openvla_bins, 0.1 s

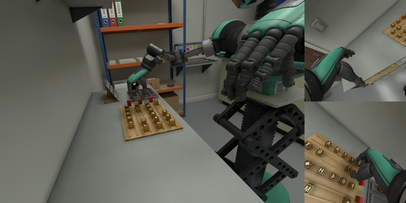R -67 -19 689, 8 92 38, -96 16 -21, 16, tips 15 25 125, 15 69 126, 6 43 74, -10 41 66, -21 39 59. L 184 -28 251, 8 92 38, 98 -15 15, 96, tips 15 12 123, 21 -106 124, 4 -106 125, -12 -107 122, -28 -104 102. Camera 317, -8 -92 -37

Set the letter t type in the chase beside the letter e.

133 135 111 129 128 128 43 128 128 128 128 128 128 128 128 128 128 128 128 128 128 128 128 128 128 128 128 128 255 128 128 128 128 128 128 128 128 128 128 128 128 128 128 128
